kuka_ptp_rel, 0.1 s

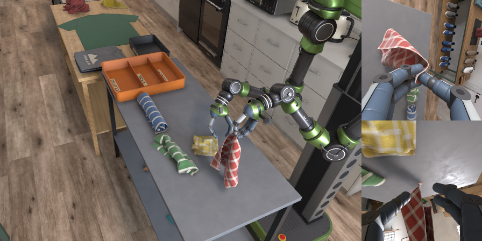R joints 13 -4 117 27 -70 -158, 513 -178 130, 13 62 -77, -95 30 9, 36, tips 0 -27 146, 12 26 147, -12 26 147. L joints -39 13 122 -42 -69 -155, 575 -13 306, 59 6 -81, 81 -3 59, 0, tips 0 1 140, 12 -6 144, -12 -5 144. Torso joints 688. Base. Camera 1160 633 1083, -35 -67 -65, -91 42 5

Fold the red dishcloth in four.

R: PTP_REL {A1 -2.49, A2 -2.36, A3 1.88, A4 -4.05, A5 3.33, A6 5.55}
L: PTP_REL {A1 0.03, A2 0.03, A3 -0.06, A4 0.03, A5 0.02, A6 0.00}
